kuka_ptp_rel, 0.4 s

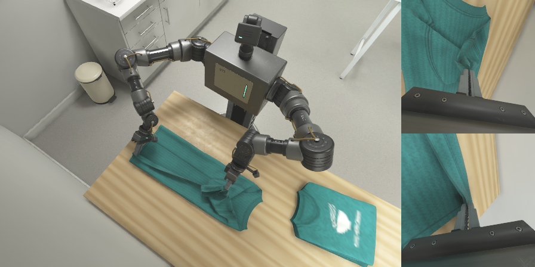R joints 101 36 -122 108 -37 -43 -122, 661 -233 822, 76 6 -65, 65 1 76, 4. L joints 122 35 -124 129 -65 -21 92, 536 263 893, 54 5 -84, 84 3 54, 2. Torso joints 599. Base. Camera 812 330 1937, -36 -29 -89, -61 80 -1

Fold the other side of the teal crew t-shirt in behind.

R: GRIP(0.0)
L: PTP_REL {A1 0.57, A2 -0.02, A3 1.86, A4 -10.05, A5 0.89, A6 8.63, A7 -8.91}
L: GRIP(4.5)
